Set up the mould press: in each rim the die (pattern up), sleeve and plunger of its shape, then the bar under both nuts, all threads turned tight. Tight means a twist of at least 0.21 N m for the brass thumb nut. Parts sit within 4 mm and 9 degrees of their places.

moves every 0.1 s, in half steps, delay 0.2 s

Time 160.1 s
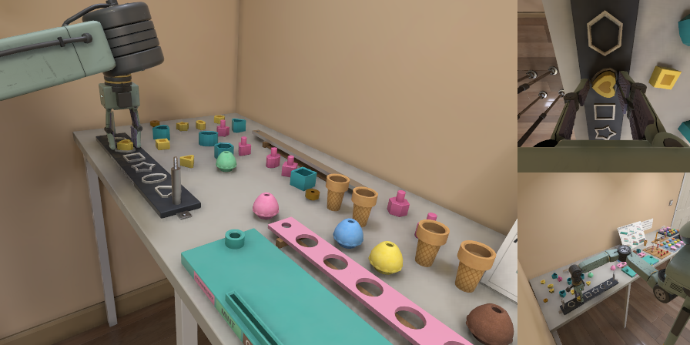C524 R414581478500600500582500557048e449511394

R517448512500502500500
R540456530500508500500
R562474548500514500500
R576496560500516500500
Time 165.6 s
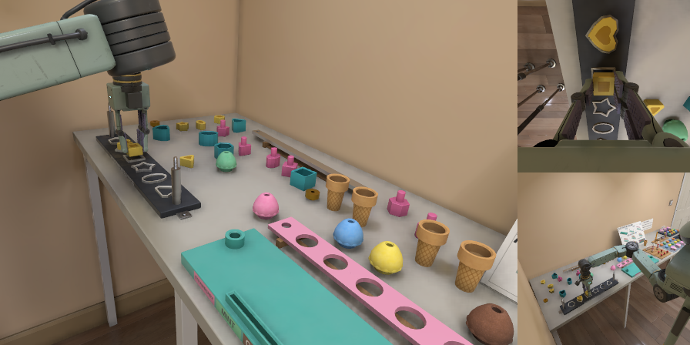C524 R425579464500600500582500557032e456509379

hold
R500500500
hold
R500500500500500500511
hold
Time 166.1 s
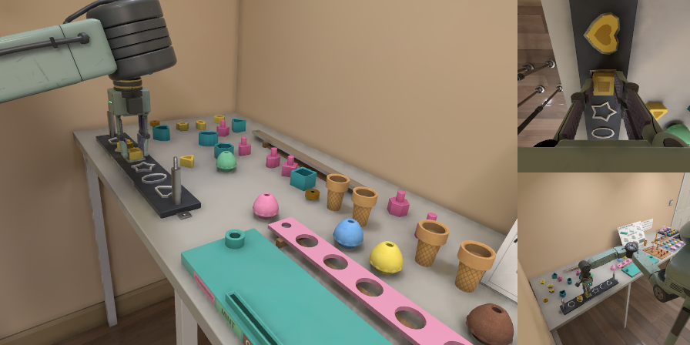C524 R425581464500600500582500557032e457510379

hold
hold
R500498500
R500488500
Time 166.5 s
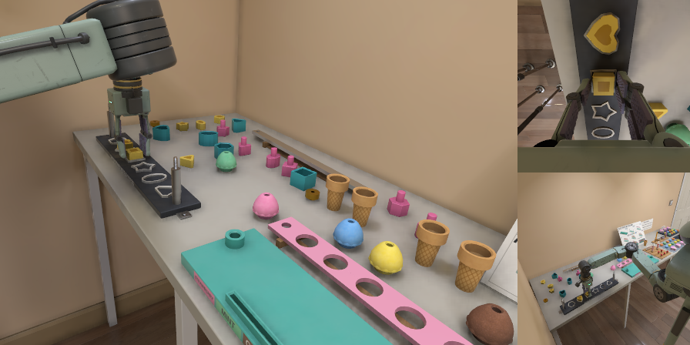C524 R425581464500600500582500557043e456510379

R502474499500500500504
R506458499500498500500
R513448500500494500500
R541454503500482500500
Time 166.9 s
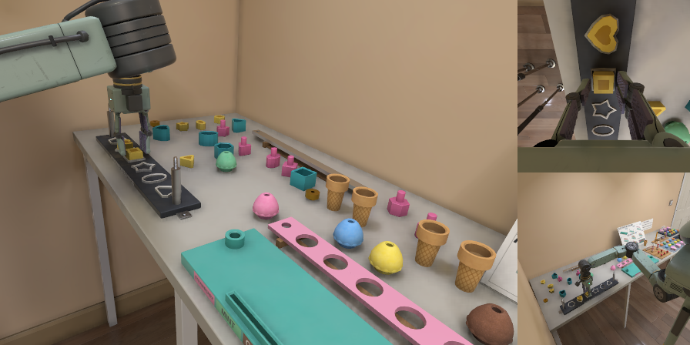C524 R425579463500600500582500557044e456509379

R571464505498470501500
R598480507498460501500
R606496510500456500500
R605514509500458500500
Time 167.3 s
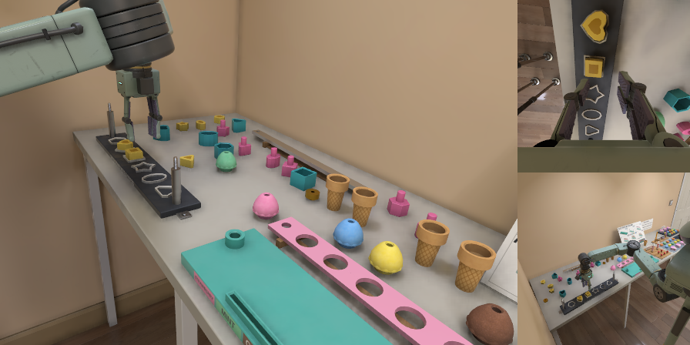C524 R433569464500600500574500567047e457506377

R588528505500464500500
R563538504501474497500
R537542503501484497500
R514538502
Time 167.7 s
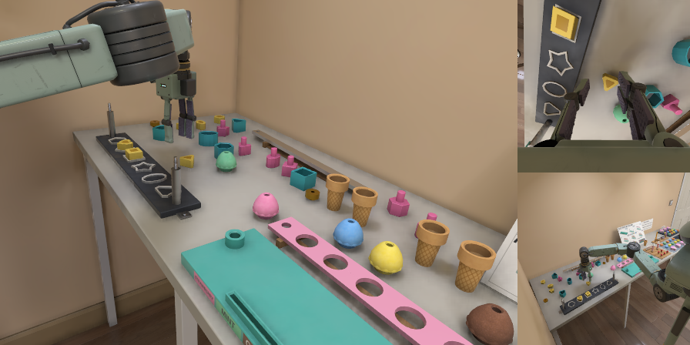C524 R454571466499600500552501586047e459511375

R503526501
R498512501
R500504500
hold
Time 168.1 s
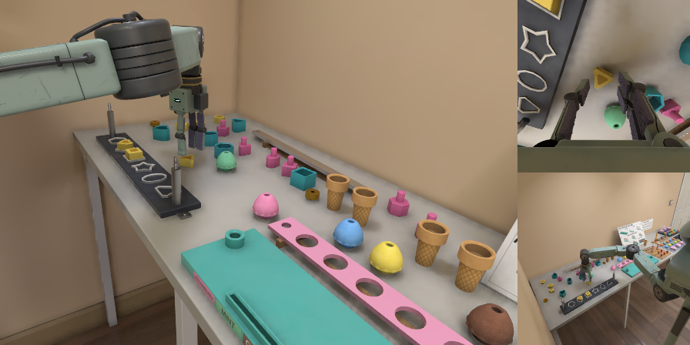C524 R459578466500600500545500589047e459515376

hold
hold
R497514499500496500500
R497526499500494500500
R497528499
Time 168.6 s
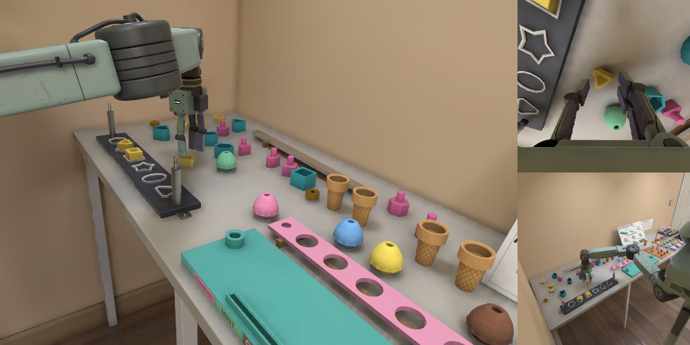C524 R459579466500600500545500589047e459516376

R500520500
R500512500
R501506502
hold
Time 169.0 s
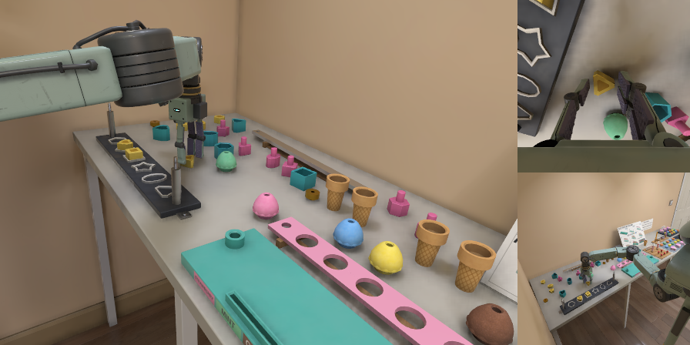C524 R459584466500600500543500590047e460518375

hold
R499500498500498500460
R499500498500498500460
R500502500500500500460
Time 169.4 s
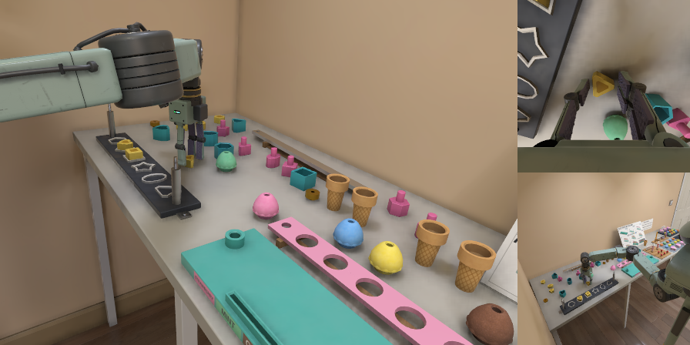C524 R459585466500600500543500590047e460519376

R501502502500500500460
R500500500500500500465
hold
hold
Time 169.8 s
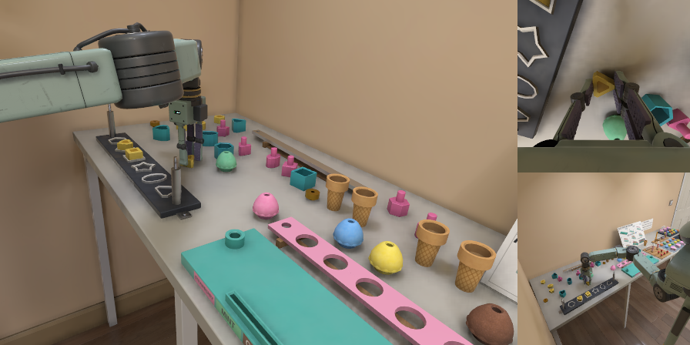C524 R459585466500600500542500591033e460519376

hold
hold
hold
R500486500
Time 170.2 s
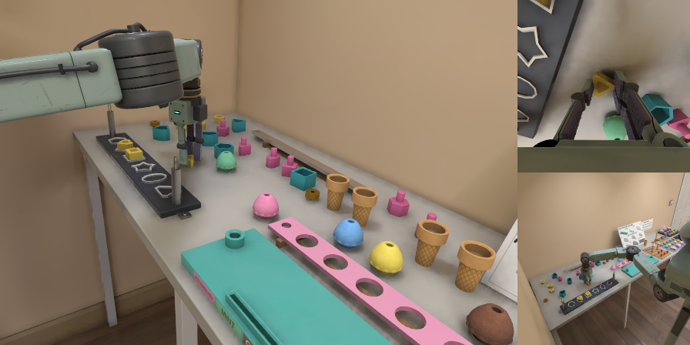C524 R459585466500600500543500591032e460519376

R501468497500502500500
R500442485500506500500
R497428464500512500500
R495430427500522500500
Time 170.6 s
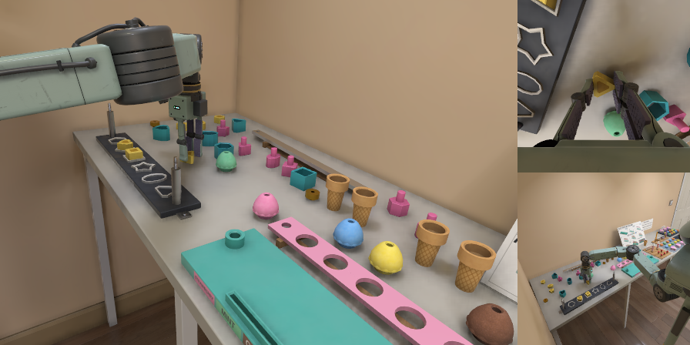C524 R459580465500600500543500590032e460517375

R492440398499534503500
R491460376499540503500
R490482373499542503500
R489506377498540501500e497476380
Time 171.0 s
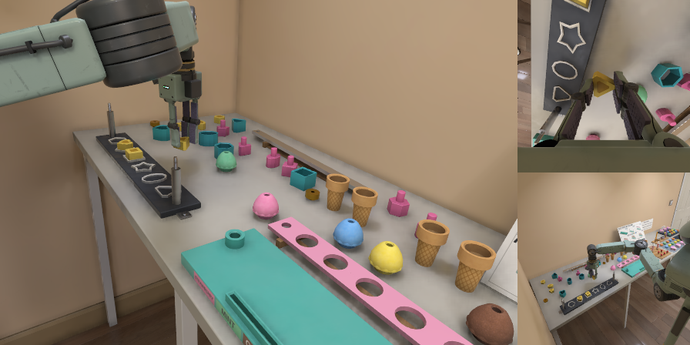C524 R458567449501600501559499580032e462508361

R491522390498536501500
R493540422496526502500
R495550452499516503500
R499546478499508503500
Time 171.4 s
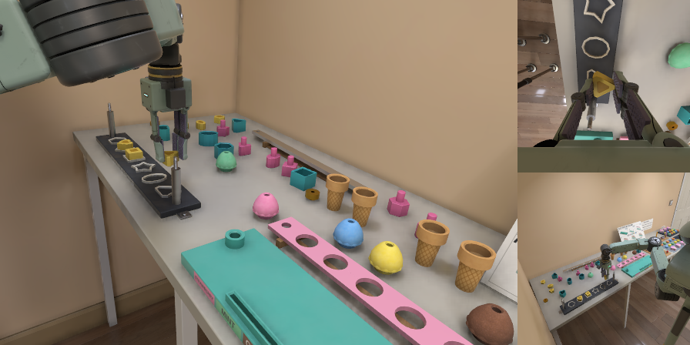C524 R456568425501600501579499562032e462503337

R499532494
R500516500
hold
hold
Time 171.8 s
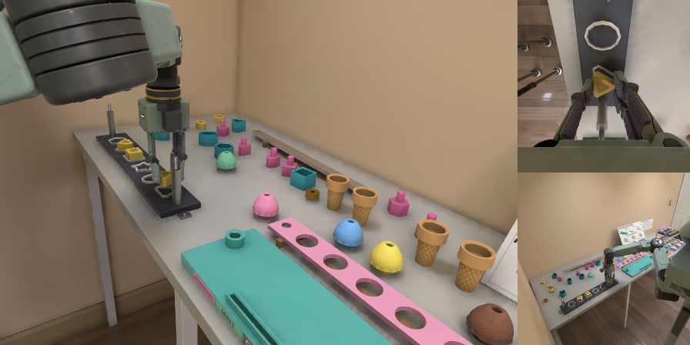C524 R455576421500600500582500557032e462506331

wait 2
R500510500
R502520499500502500500
R500524500
R500518500
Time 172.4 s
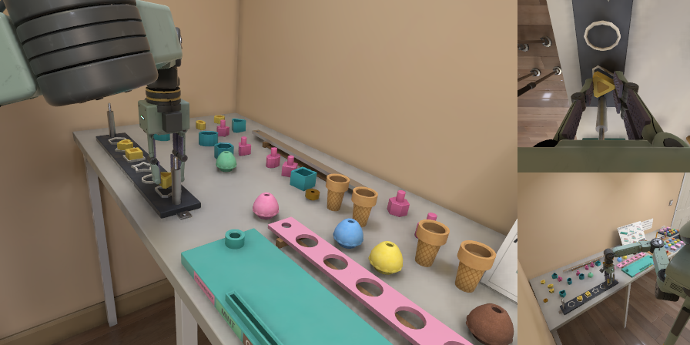C524 R455577421500600500582500558032e462507331

R500510500
hold
hold
R500500500500500500512
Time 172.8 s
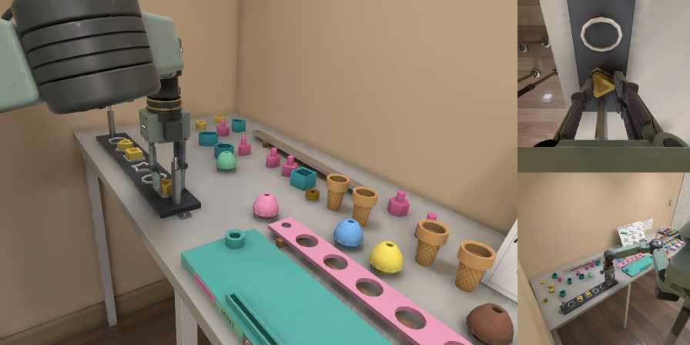C524 R455581421500600500582500557032e463509331

hold
hold
hold
R501498502
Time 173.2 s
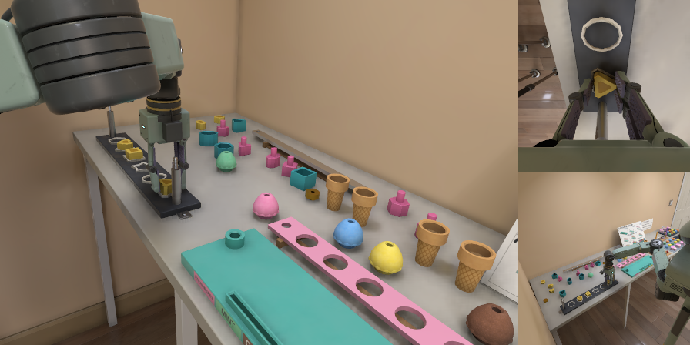C524 R455581421500600500582500557041e463509331

R500486500
R500468500
R503442501
R509424500
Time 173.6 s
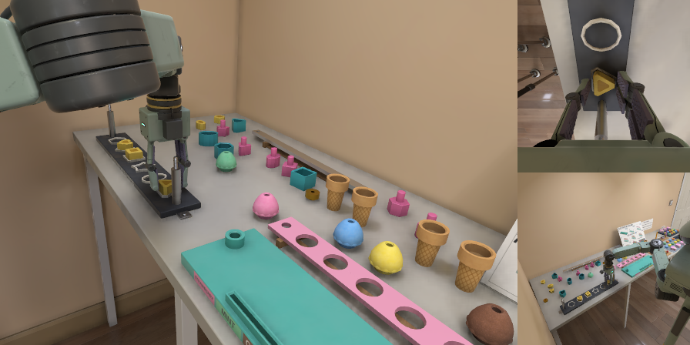C524 R455579421500600500582500557044e463508331

R530424499
R552438498
R565464498
R566488500
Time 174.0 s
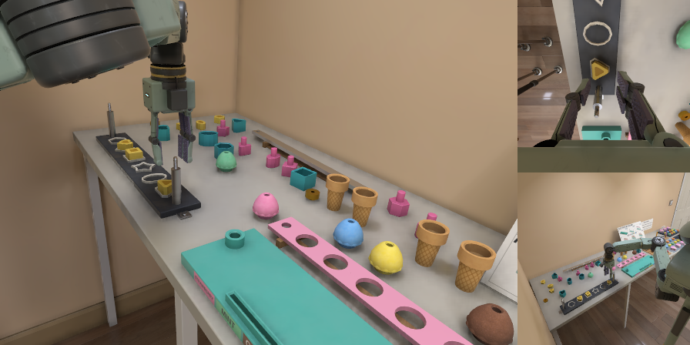C524 R460565421500600500582500557044e461502330

R551504501
R535504499
R517502499
hold
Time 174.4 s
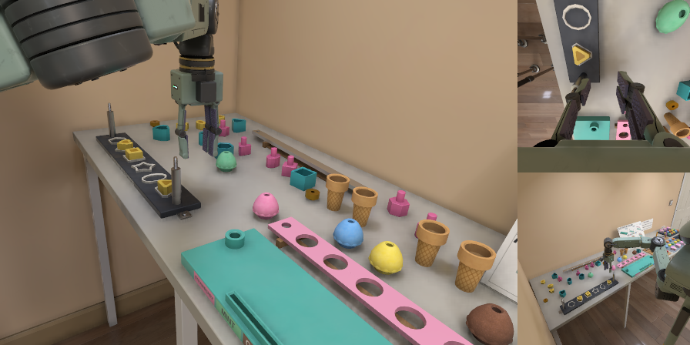C524 R472562421499600500582501557044e461503331

hold
hold
B503502499
B510508495
B522517489
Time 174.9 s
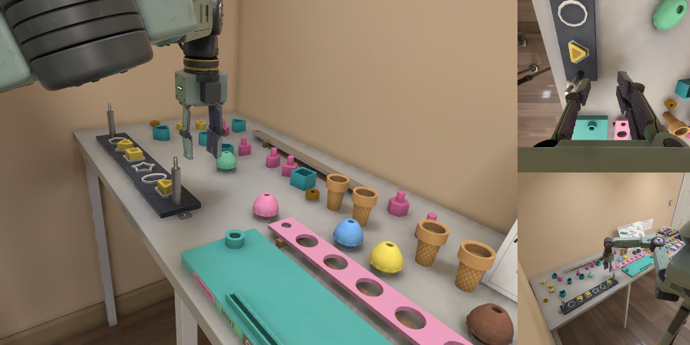C524 R473562421500600500582500557044e461503331

B533525483
B542532479
B546535477
B547536477
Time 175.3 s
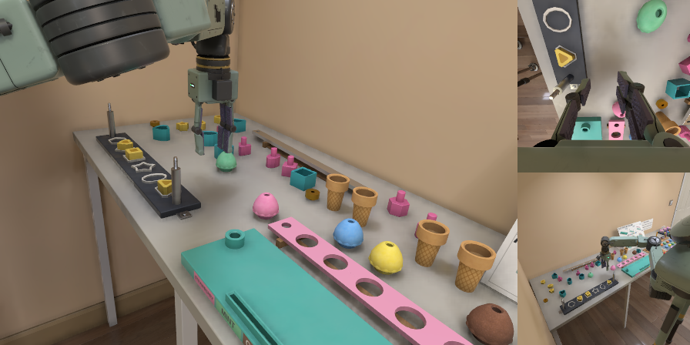C524 R479562428500600500584500554044e463503337

B546535477
B542531479
B534525483
B522517489
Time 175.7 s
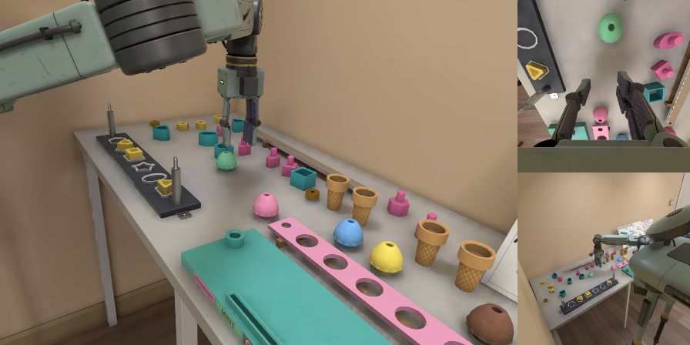C524 R492562443500600500588500548044e470503353

B511509495
hold
hold
R512502497500496500513 B500500500
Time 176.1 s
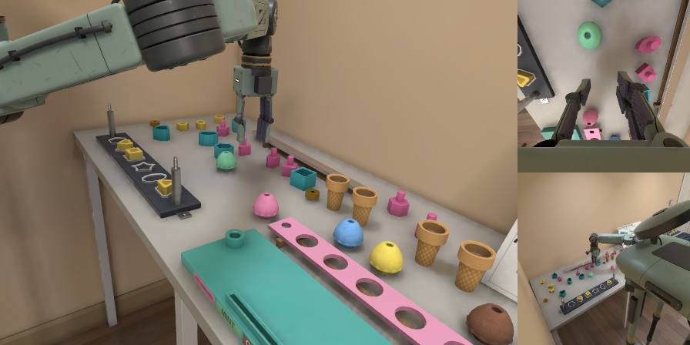C524 R498562449500600500589500545044e474503361

R526504496500494500500
R546508494500488500500
R564510493500484500500
R583514490500478500500
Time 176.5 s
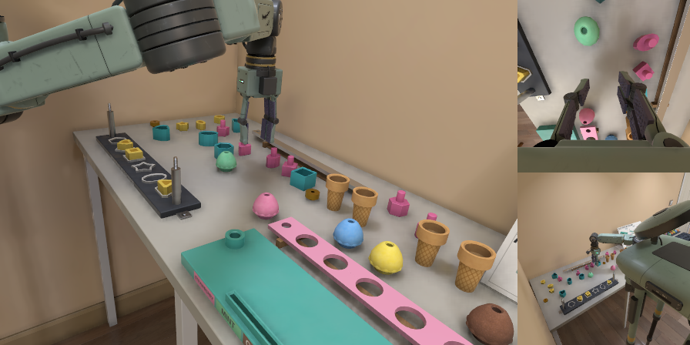C524 R502563448500600500588500548051e475504361

R592518489500474500500
R591524487500476500500
R581530489499478498500
R555536493501486497500
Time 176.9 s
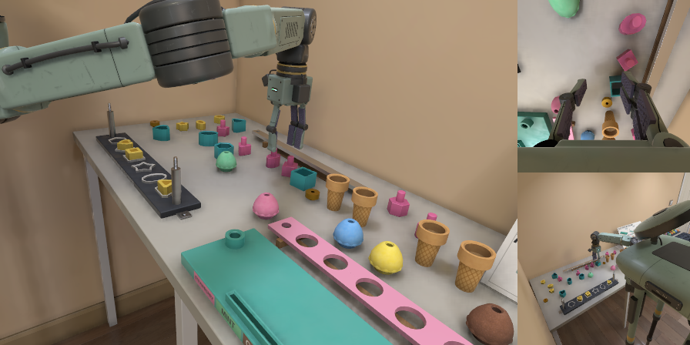C524 R519566446499600500578501562057e477508365

R534540497501492497500
R515532498501496497500
R504522500
hold
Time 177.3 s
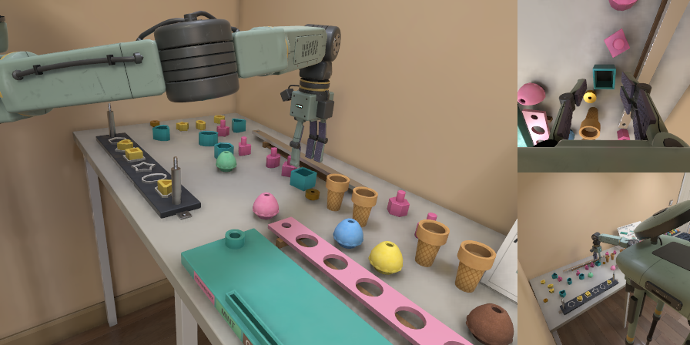C524 R530573444499600500573501569057e479514369

R500504500500500500500
hold
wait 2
R500508500
R500518500
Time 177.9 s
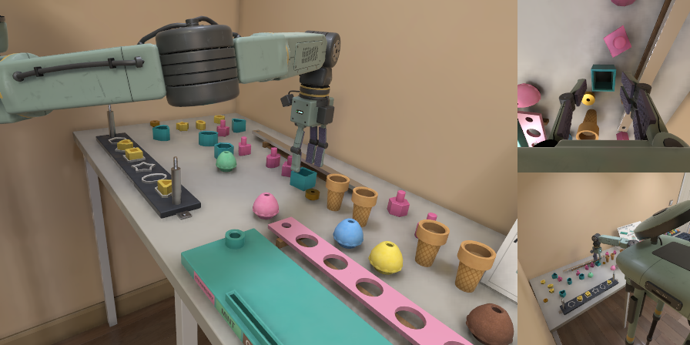C524 R530575444500600500572500569057e480516369

R499528498
R499530498
R500524500
R501514502
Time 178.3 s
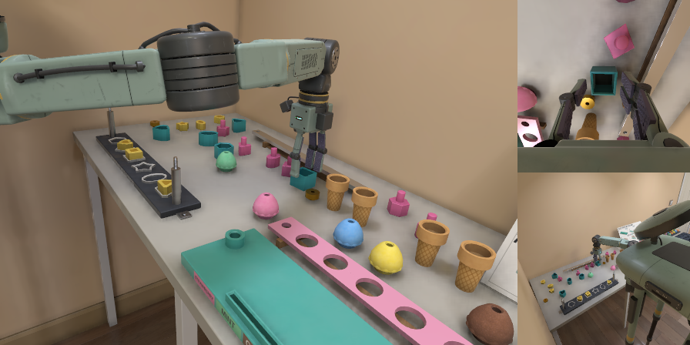C524 R530580444499600500572501569057e480517369

R500506500
R500504500
R500502500500500500460
R500502500500500500460
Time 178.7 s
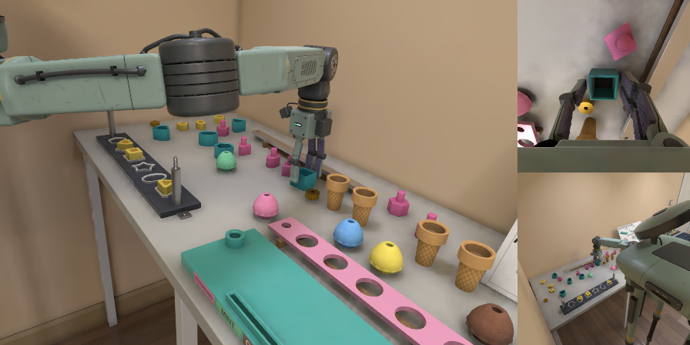C524 R530582444500600500572500569057e480519369

R500502500500500500460
R500502500500500500460
R500500500500500500460
R500500500500500500490
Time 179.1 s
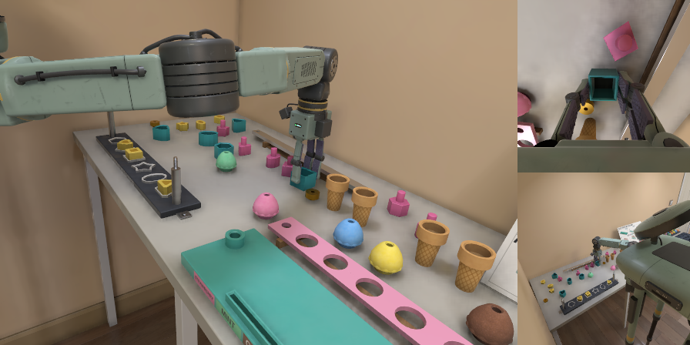C524 R530583444500600500572500569042e480519369

R500500500500500500490
R500500500500500500490
hold
hold
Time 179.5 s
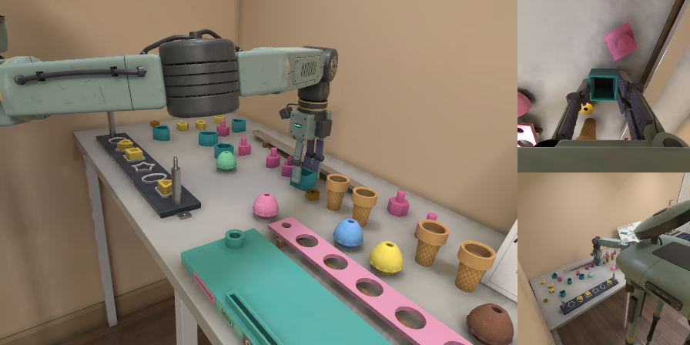C524 R530583444500600500572500569042e480519369

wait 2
R500486500
R497470499
R488448500
R473434506500502500500
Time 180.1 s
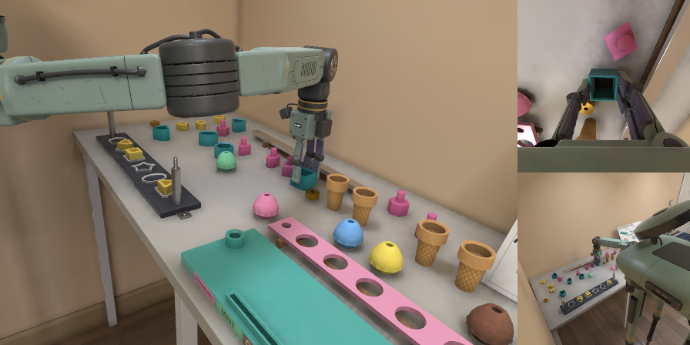C524 R530582444500600500572500569042e480519369

R444428512
R415434516500504500500
R394448520500504500500
R384460522499506503500
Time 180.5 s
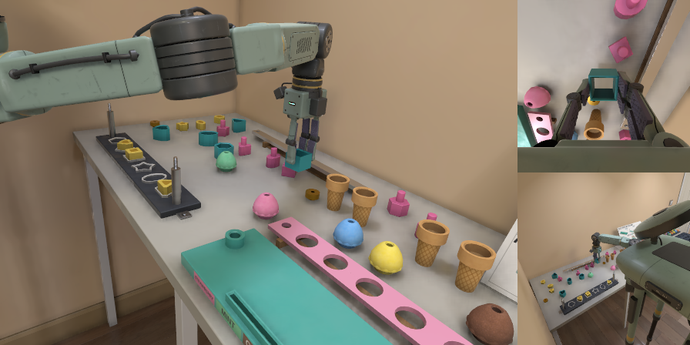C524 R524570445500600500573500568042e478512367

R380474524499506503500
R377482523499506503500
R376488524
R376494524499504503500
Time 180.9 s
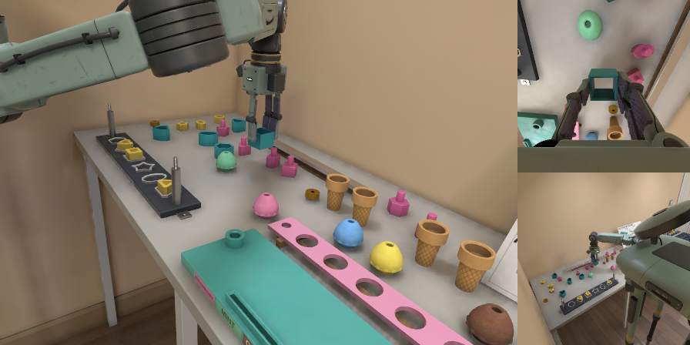C524 R500560450501600500575500566042e475504363

R372498527501506502500e507508519
R374500526501506502500e512514526
R374502526501506502500
R374504526499504503500e511500550
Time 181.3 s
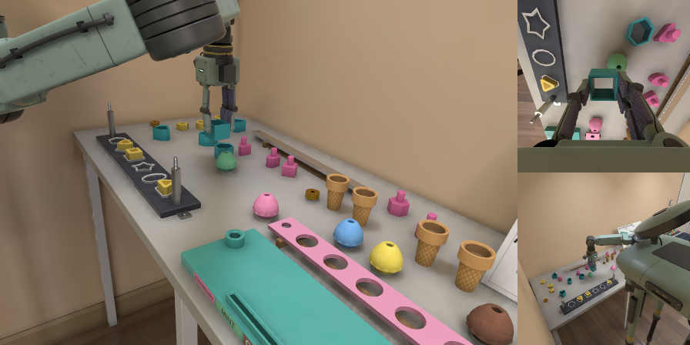C524 R474559455501600500578500563042e474501364

R372508527499504503500e515514561
R380514524499506503500e511508569
R386520522
R399526519501504502500e505506571
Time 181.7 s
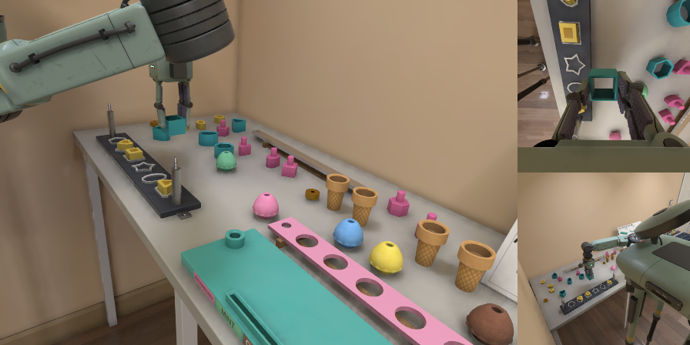C524 R448559460500600500580500560042e477502374

R426534514e511534559
R454540510501502502500e511536543
R479536504e507526522
R492526503e504512507
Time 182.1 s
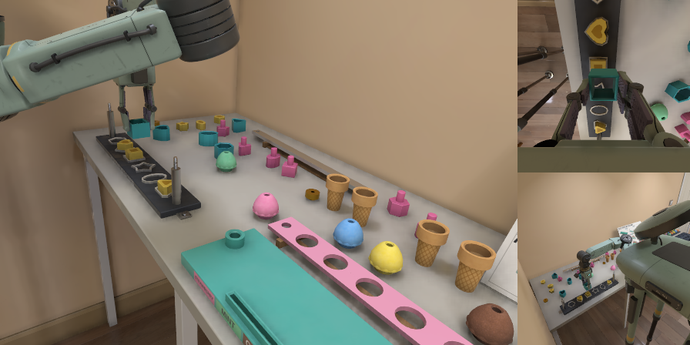C524 R427565464500600500582500558042e478504389

R500514500
hold
R500500500
hold
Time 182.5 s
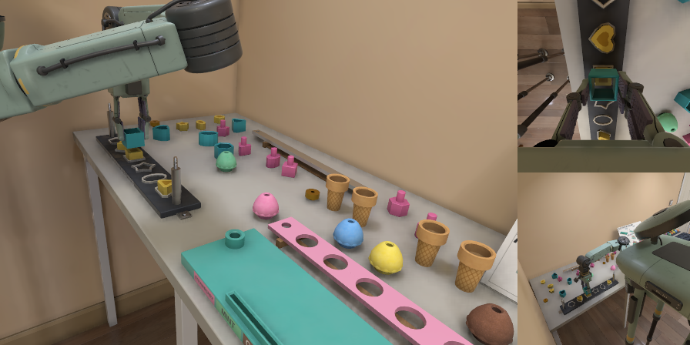C524 R425571464500600500582500557042e479507392

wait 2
R501510497
R500522496
R500526496
R501526497
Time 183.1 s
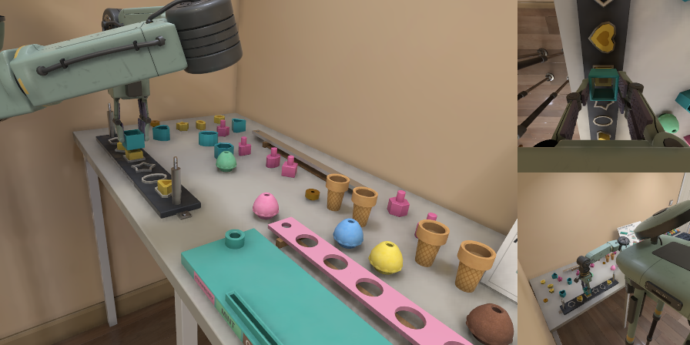C524 R425572464499600500582501557042e479507392

R500522500
R500518500
R500512500
hold
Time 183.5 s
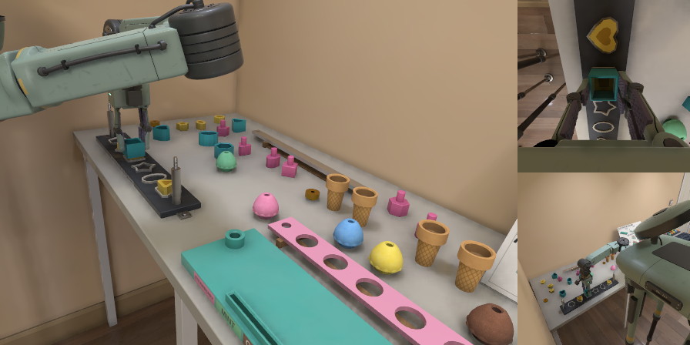C524 R425577464499600500582500557042e479510392

hold
R500500500500500500511
hold
hold
hold
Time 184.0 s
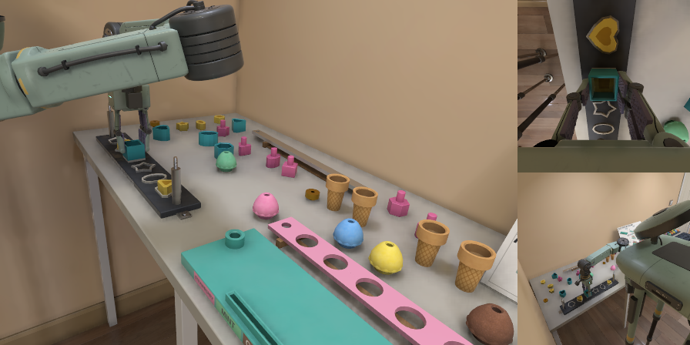C524 R425578464499600500582501558042e480510392

hold
hold
R500492500
R500480500
R501462502
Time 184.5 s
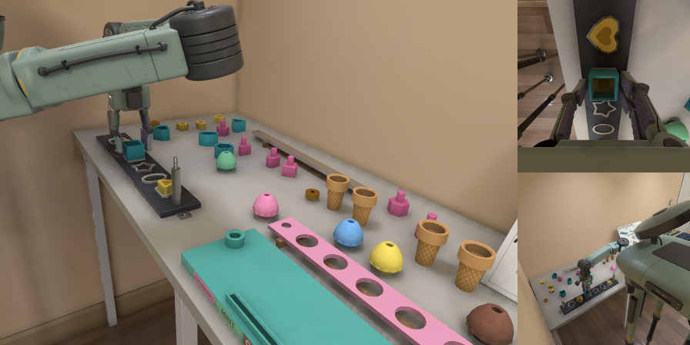C524 R425578464499600500582501558053e480510392

R500448504
R502444525500504500511
R505452556500508500500
R508468587500512500500
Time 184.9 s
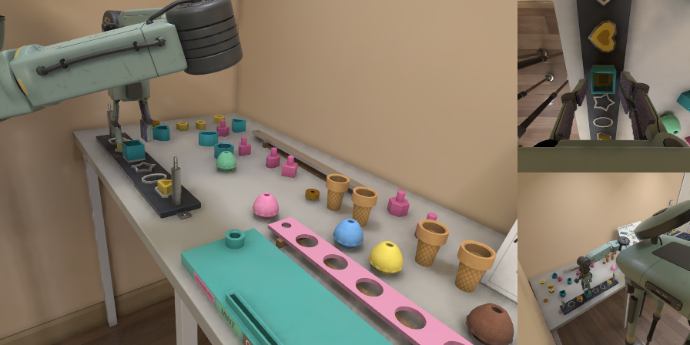C524 R425571464499600500582500558053e479507391

R512484608500514500500
R513496622500516500500
R513506625502516499500
R512518623502514499500
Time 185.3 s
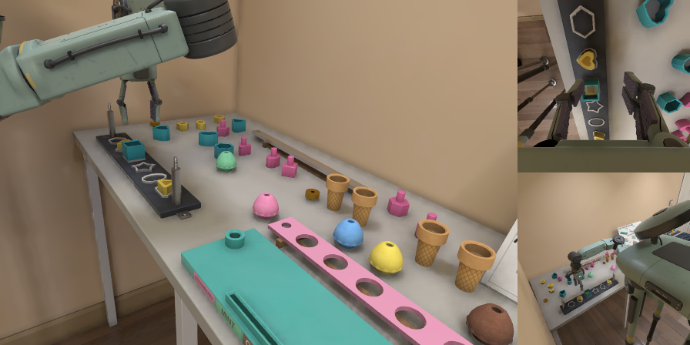C524 R426563480499600500586501551064e475503404

R511528611502514499500
R511538588502512499500
R507544560502508499500
R504544533
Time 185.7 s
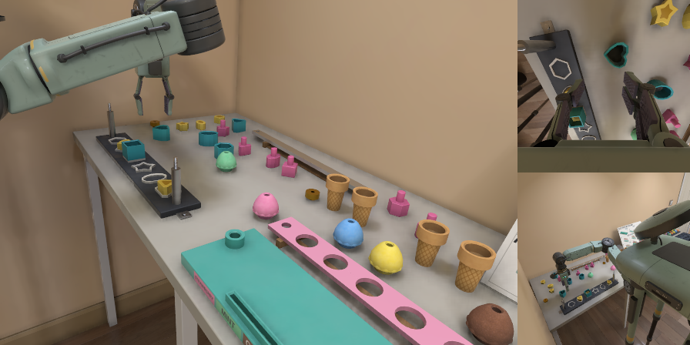C524 R429566505499600499591501541064e469505425

R503536512
R501522502
hold
hold
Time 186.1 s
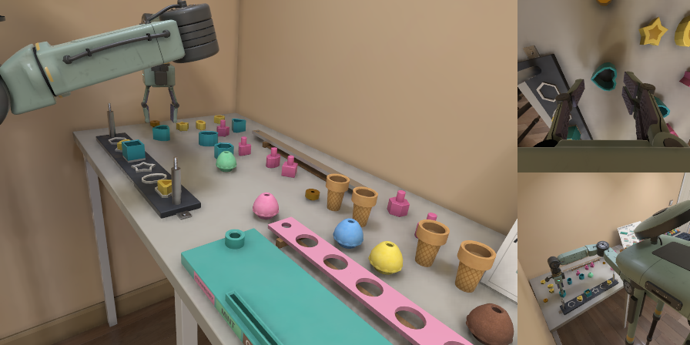C524 R430574514499600499592501538064e467510432

R500500500
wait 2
R500516500500502500500
R499532498
R499536498
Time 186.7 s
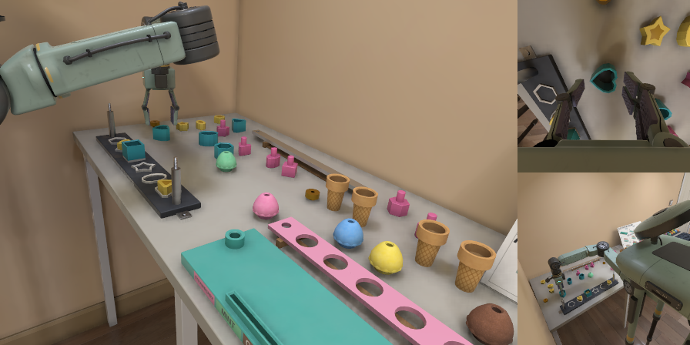C524 R430576514500600500592500538064e467511431

R500524500
R500516500
hold
R500504500
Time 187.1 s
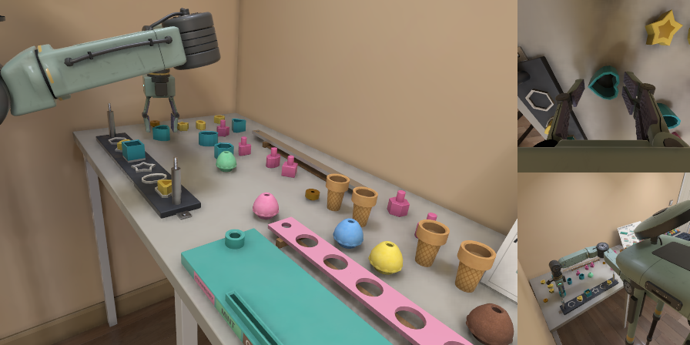C524 R430582514500600500593501537064e467513432

R500500500500500500460
R500500500500500500460
R500500500500500500460
R500500500500500500460
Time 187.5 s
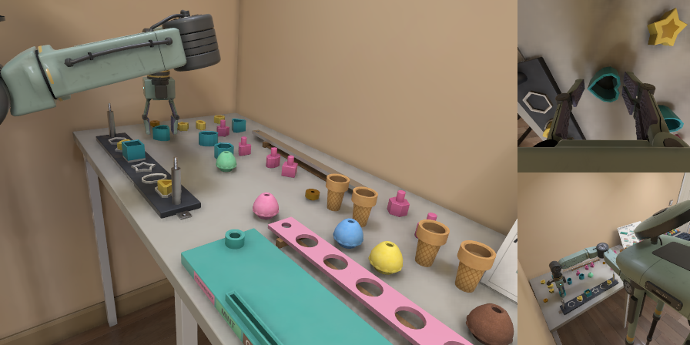C524 R430583514500600500593501537064e467514432

R500500500500500500460
R500500500500500500490
R500500500500500500490
R500500500500500500490
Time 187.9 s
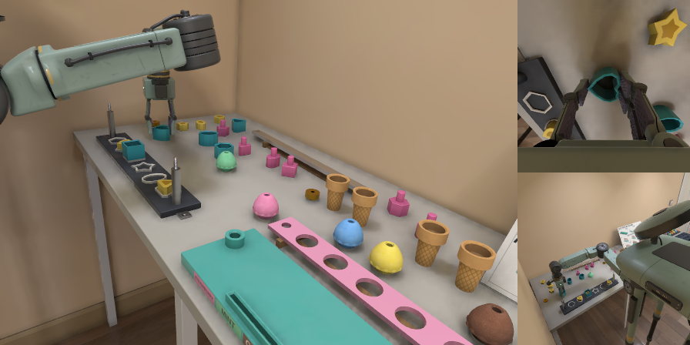C524 R430583514500600500593501537049e467514432

hold
hold
R500488500
R499472498
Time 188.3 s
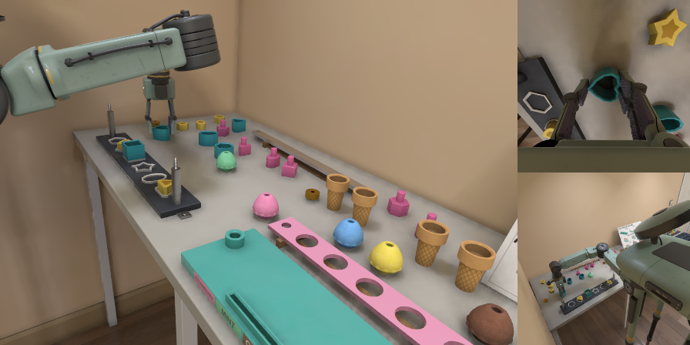C524 R430583514500600500593501537048e467514432

R493454485500498500500
R487442468500496500500
R475440442500490500500
R465444418500484500500
